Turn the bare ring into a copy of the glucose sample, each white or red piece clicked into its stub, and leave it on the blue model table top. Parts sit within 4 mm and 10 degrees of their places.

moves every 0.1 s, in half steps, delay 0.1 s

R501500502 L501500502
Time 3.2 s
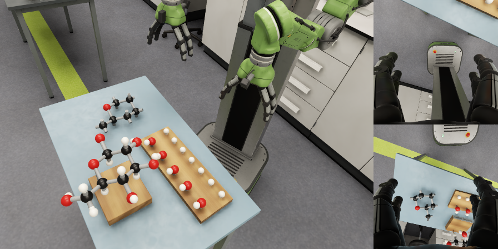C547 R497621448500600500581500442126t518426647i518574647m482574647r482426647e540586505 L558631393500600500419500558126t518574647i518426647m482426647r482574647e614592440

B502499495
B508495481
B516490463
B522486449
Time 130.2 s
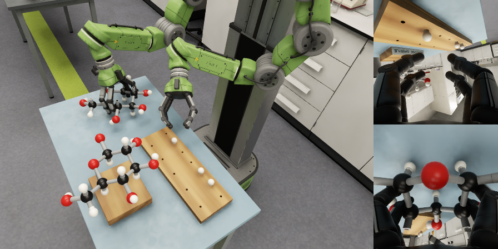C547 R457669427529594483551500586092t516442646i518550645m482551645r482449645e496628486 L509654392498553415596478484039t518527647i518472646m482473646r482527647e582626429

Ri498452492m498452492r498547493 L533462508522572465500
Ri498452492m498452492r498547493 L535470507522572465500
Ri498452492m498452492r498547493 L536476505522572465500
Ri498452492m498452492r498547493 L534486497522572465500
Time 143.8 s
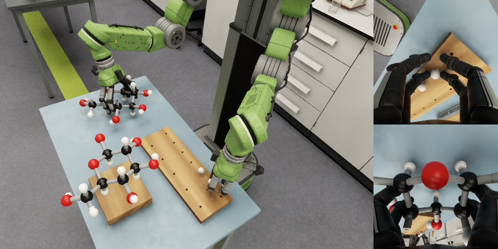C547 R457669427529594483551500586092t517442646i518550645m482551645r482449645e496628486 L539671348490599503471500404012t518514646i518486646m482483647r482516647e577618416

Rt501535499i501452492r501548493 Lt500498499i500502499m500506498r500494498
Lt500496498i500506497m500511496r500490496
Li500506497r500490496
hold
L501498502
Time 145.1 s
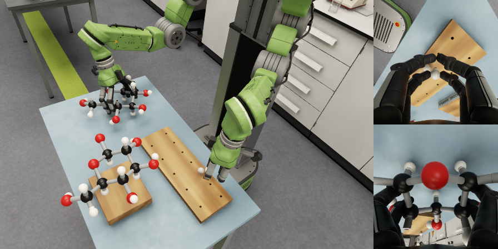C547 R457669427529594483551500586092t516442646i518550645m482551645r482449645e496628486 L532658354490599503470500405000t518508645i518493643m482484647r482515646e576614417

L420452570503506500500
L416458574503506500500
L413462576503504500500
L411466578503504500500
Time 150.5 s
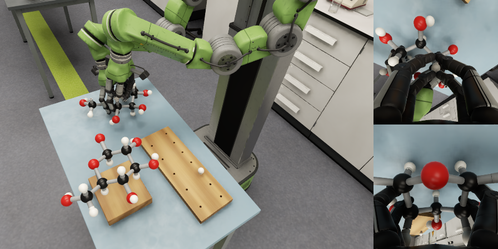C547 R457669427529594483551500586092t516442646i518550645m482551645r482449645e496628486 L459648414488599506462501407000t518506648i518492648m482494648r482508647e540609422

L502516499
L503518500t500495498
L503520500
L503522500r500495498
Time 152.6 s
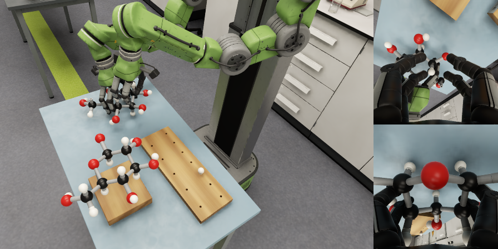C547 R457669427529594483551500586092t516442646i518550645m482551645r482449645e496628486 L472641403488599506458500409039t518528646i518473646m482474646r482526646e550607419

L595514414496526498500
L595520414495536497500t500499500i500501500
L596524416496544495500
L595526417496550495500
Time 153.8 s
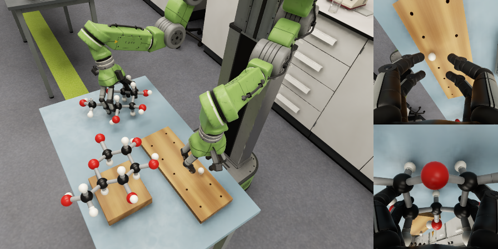C547 R457669427529594483551500586092t516442646i518550645m482551645r482449645e496628486 L527660356498599511402500481039t518527647i518473646m482473646r482528646e571605413

L504514499
L503504500
L501500502498500501500
hold
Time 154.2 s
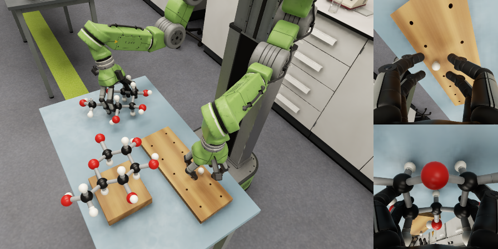C547 R457669427529594483551500586092t516442646i518550645m482551645r482449645e496628486 L528665354499599511401500486039t518527647i518473646m482473646r482528646e571606412

hold
L501522502t500494500i500505500m500505500r500495500
L498542501t500489500i500511500m500511500r500489500
L498532501500502500500t500488500i500511500m500512500r500489500
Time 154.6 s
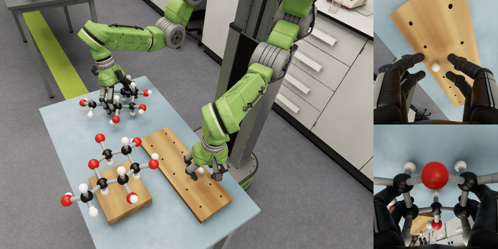C547 R457669427529594483551500586092t516442646i518550645m482551645r482449645e496628486 L528667355498599510401500486037t518526647i518474646m482474646r482527646e572607413

L500512500t500489500i500512500m500512500r500489500
Lt500495500i500505500m500505500r500495500
Lt500496500i500505500m500500499r500501500
Lt500498499i500502499m500505498r500496498
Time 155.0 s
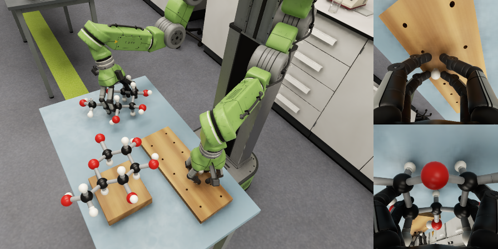C547 R457669427529594483551500586092t516442646i518550645m482551645r482449645e496628486 L528671354499599511401500487010t518513647i518486647m482484647r482517647e571609412

Lt500495497i500507497m500510496r500490496
Lt500496498r500490497
hold
hold
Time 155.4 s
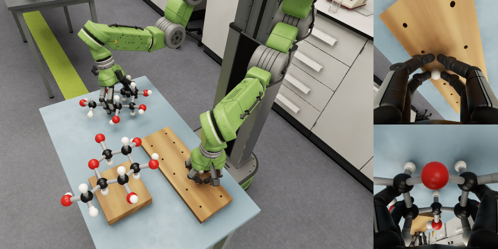C547 R457669427529594483551500586092t516442646i518550645m482551645r482449645e496628486 L528671354499599510401500487001t518508645i518492644m482485646r482516646e571609412

L501494502
L501490502
L501478502
L498466504
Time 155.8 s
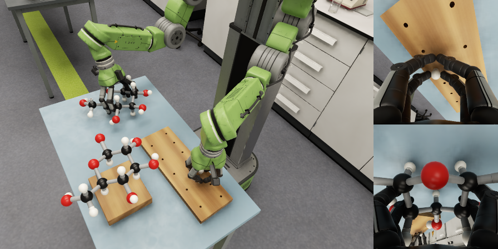C547 R457669427529594483551500586092t516442646i518550645m482551645r482449645e496628486 L528670354499599510401500487000t518508645i518493644m482485646r482516646e571609412

L488452516500502500500
L473444529500506500500
L453440546502508499500
L435442559502510499500
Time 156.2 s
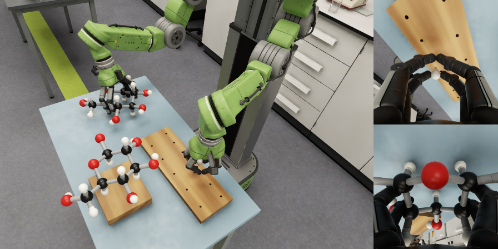C547 R457669427529594483551500586092t516442646i518550645m482551645r482449645e496628486 L525661358499599510401500489000t518508645i518493644m482485646r482516646e571605413

L423448567503512500500e472486501
L417452570503512500500
L413456568503512500500
L409460566503514500500
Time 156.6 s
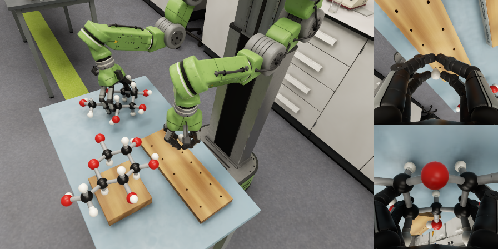C547 R457669427529594483551500586092t516442646i518550645m482551645r482449645e496628486 L508649371500599511400500497000t518508645i518493644m482485646r482516646e565601414

L406466566503512500500
L405468565503510500500
L401470563503510500500
L401474560501510502500
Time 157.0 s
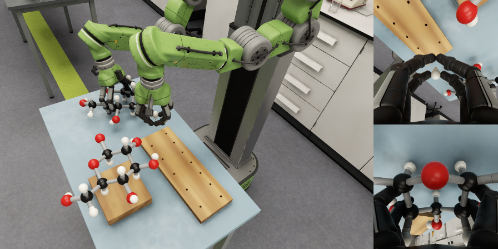C547 R457669427529594483551500586092t516442646i518550645m482551645r482449645e496628486 L487641385502599512400502506000t518508645i518493644m482485646r482516646e552596413

L400476559501508502500
L397480555501506502500
L396484554501504504500
L394490552501504504500
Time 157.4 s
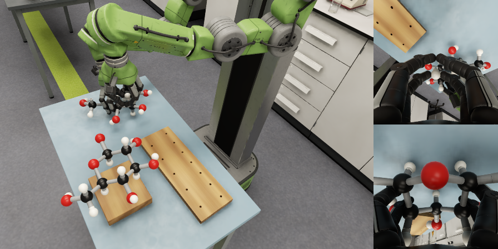C547 R457669427529594483551500586092t516442646i518550645m482551645r482449645e496628486 L464637398504599512401503513000t518508645i518493644m482485646r482516646e534590413

L393500548
L397512543
L417532533501500504500
L442548522
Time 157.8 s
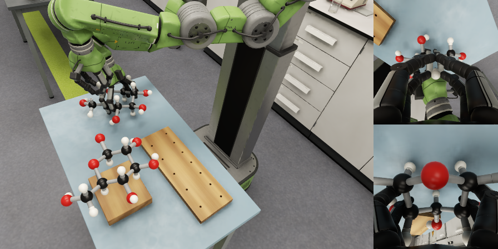C547 R457669427529594483551500586092t516442646i518550645m482551645r482449645e497628486 L441637408505599513401503515000t518508645i518493644m482485646r482516646e513582415

L471550509
L493542501
L502526496
L502508496
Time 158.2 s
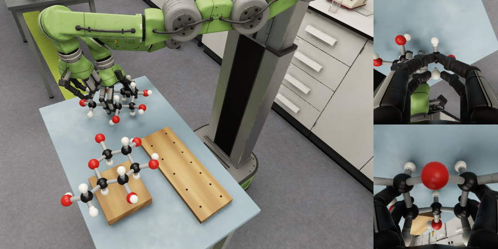C547 R457669427529594483551500586092t516442646i518550645m482551645r482449645e497628486 L433647412504599513401502516000t518508645i518493644m482485646r482516646e506580416

hold
hold
hold
hold
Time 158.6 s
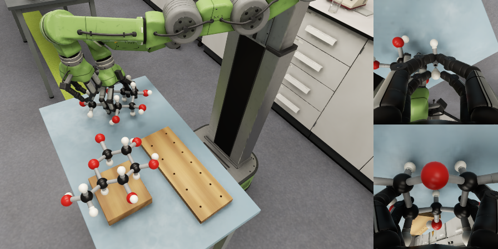C547 R457669427529594483551500586092t516442646i518550645m482551645r482449645e497628486 L432649411503599513401501515000t518508645i518493644m482485646r482516646e507581416

L506498500
L507498499
hold
hold
hold
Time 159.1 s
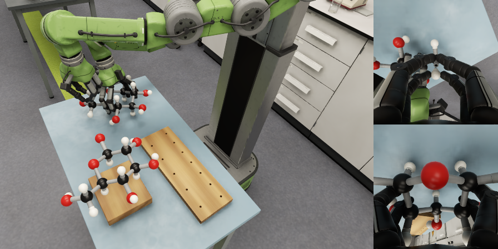C547 R457669427529594483551500586092t516442646i518550645m482551645r482449645e497628486 L433649411503599513401501515000t518508645i518493644m482485646r482516646e507582416

L503502500497500503500
L503506500495500507500
L504506502
L504506502
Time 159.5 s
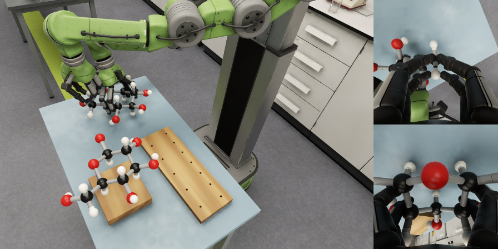C547 R457669427529594483551500586092t516442646i518550645m482551645r482449645e497628486 L433650411500599511401499515000t518508645i518493644m482485646r482516646e509584416

L503508500
L504508499
L504506499
L503504500
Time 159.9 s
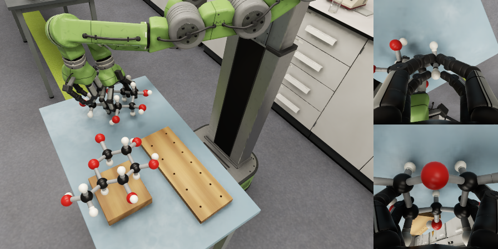C547 R457669427529594483551500586092t516442646i518550645m482551645r482449645e497628486 L433652411500599511401499515000t518508645i518493644m482485646r482516646e509585417

L503502500
hold
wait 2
L503500500t500501500i500499500m500508497r500492497
Lt500505501i500495501m500503499r500496499
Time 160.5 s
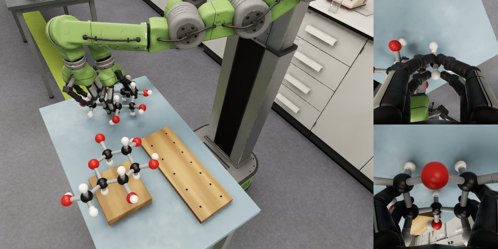C547 R457669427529594483551500586092t516442646i518550645m482551645r482449645e497628486 L433652411500599511401498515000t518508645i518493644m482485646r482516646e509585417

Lt500510502i500490503m500498500r500501500
Rt502535499i499452492m499452492r499548493 L503498500t500510501i500490502m500496500r500503500
L503490500t500507501r500503500
Ri499452492m499452492r499548493 L504482502
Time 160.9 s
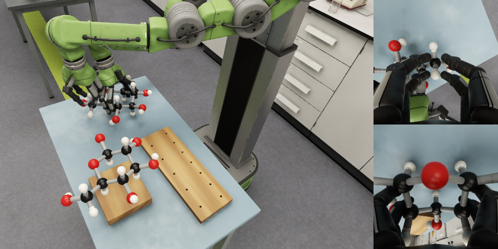C547 R457669427529594483551500586092t516442646i518550645m482551645r482449645e497628486 L432652411500599511401499515020t518518646i518483646m482482646r482518646e509585416

Ri499452492m499452492r499548493 L504478502
Ri499452492m499452492r499548493 L503478500
Ri499452492m499452492r499548493 L503486500
Ri499452492m499452492r499548493
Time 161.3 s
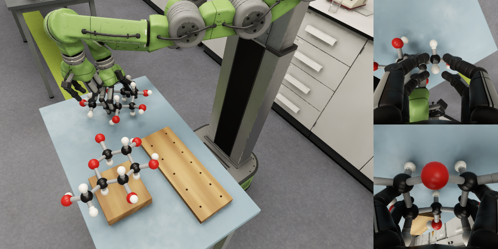C547 R457669427529594483551500586092t516442646i518550645m482551645r482449645e497628486 L432648411500599511401498515022t518519647i518482646m482481646r482519647e509584417

Ri499452492m499452492r499548493
Ri499452492m499452492r499548493
Ri499452492m499452492r499548493 Lt500497500i500502500m500502500r500497500
Ri499452492m499452492r499548493 Lt500495500i500504500m500504500r500495500
Ri499452492m499452492r499548493 Lt500495500m500504500
Ri499452492m499452492r499548493 Lt500495500i500504500m500505500r500495500
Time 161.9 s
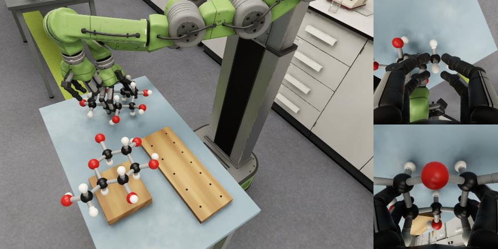C547 R457669427529594483551500586092t516442646i518550645m482551645r482449645e497628486 L432648411500599511401499515016t518516647i518484646m482483646r482516647e509584417

Ri499452492m499452492r499548493 Lt500495500i500504500m500505500r500495500
Ri499452492m499452492r499548493 Lt500495500i500504500m500505500r500495500
Ri499452492m499452492r499548493 Lt500495500i500504500m500505500r500495500
Ri499452492m499452492r499548493 Lt500495500i500504500m500505500r500495500
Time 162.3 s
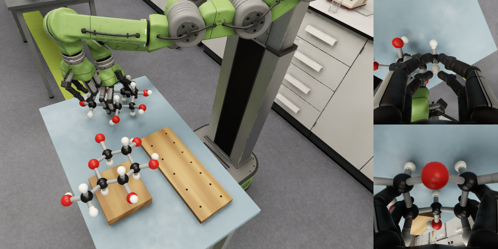C547 R457669427529594483551500586092t516442646i518550645m482551645r482449645e497628486 L432648411500599511401499515005t518510647i518488646m482488646r482511647e509584417

Ri499452492m499452492r499548493 Lt500495500i500504500m500505500r500495500
Ri499452492m499452492r499548493 Li500504500m500505500r500495500
Ri499452492m499452492r499548493 Li500504500m500504500
Ri499452492m499452492r499548493 L503504500i500502499m500502499r500497499
Ri499452492m499452492r499548493 L503512500t500496498i500505498m500506497r500494497
